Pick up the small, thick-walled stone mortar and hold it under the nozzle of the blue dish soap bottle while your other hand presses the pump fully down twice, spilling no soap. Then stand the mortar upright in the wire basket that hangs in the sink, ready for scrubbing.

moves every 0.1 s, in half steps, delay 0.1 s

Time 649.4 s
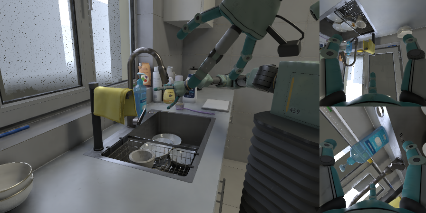C517 R507565532416543533488543411142t500408641i571541646m417548639e616547549 L521506350454574548463533413142t500582647i571458647m429459647e605494294

hold
hold
hold
hold
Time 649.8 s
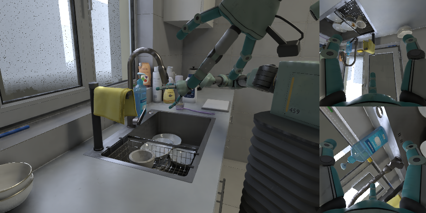C517 R508565532416543533488543411142t500408641i571541646m417548639e617547549 L521506350454574548463533413142t500582647i571458647m429459647e605494294

hold
hold
hold
hold
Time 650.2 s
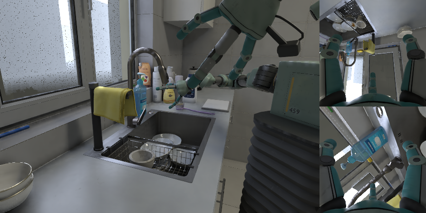C517 R508564532416543533488543411142t500408641i571541646m417548639e617547549 L521506350454574548463533413142t500582647i571458647m429459647e605494294

R503496498
hold
hold
hold
